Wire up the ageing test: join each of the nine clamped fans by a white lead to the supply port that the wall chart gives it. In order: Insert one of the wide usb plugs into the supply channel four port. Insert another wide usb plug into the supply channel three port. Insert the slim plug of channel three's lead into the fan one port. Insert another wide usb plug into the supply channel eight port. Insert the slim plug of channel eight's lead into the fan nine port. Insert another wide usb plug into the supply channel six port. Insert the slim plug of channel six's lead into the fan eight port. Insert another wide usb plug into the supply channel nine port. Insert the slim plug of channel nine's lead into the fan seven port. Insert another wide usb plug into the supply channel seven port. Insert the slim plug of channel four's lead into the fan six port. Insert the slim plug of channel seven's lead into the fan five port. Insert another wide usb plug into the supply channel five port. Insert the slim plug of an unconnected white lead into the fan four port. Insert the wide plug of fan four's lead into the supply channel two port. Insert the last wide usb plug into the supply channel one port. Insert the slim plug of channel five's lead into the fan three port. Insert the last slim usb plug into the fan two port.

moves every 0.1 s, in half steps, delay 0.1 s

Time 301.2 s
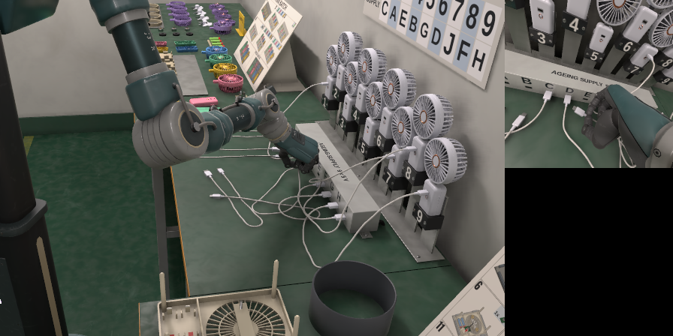C530 R534655519503596527599500488000t518538607i520551608m506545563r490543555l478542550e468595436

R498436474514568501500t502516490i503485489r499500501
R498440474514572499500t502518489i503483487e456530546
R500442474514572497500t502520487i504481485e465526555
R508440475512572495500t503522484i505480482e478524566
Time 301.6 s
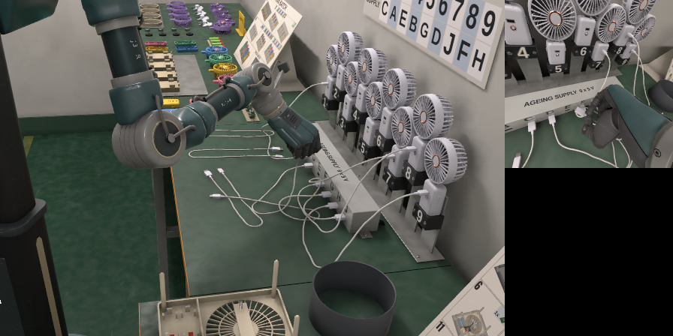C530 R535641514518593532582504442000t518538607i519551609m506545563r490543556l478542551e458601442

R518434475510572495500t504524482i506478480e496520576
R536432481508564495500e522510578
R553432484506552497500
R563436487502540500500t503523484i505479482r500500499
